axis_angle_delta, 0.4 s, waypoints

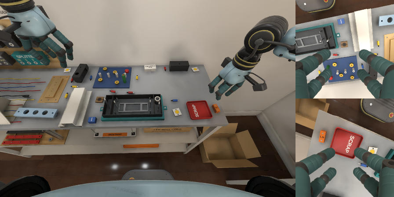R 417 -281 994, 0 0 -100, -41 91 0, 28, tips 19 -22 131, 19 22 131, -19 22 131, -19 -22 131. L 443 280 1128, -1 0 -100, 17 98 0, 43, tips 19 29 131, 19 -29 131, -19 -29 131, -19 29 131. Base. Head 0 55. Camera 127 -1 1367, 57 0 -82, 0 -100 0

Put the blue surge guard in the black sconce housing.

right position: -0.1 -0.1 0.0; rotation: -0.13 -0.99 0.01 0.1; gripper: 2.9; thumb: 0.0 -0.1 0.0; index: 0.0 0.1 0.0; middle: 0.0 0.1 0.0; ring: 0.0 0.0 0.0
left position: -0.1 -0.1 0.1; rotation: 0.00 -1.00 -0.10 0.1; gripper: 4.3; thumb: 0.0 0.0 0.0; index: 0.0 0.0 0.0; middle: 0.0 0.0 0.0; ring: 0.0 0.1 0.0
base: 1.6 -4.5 1.7
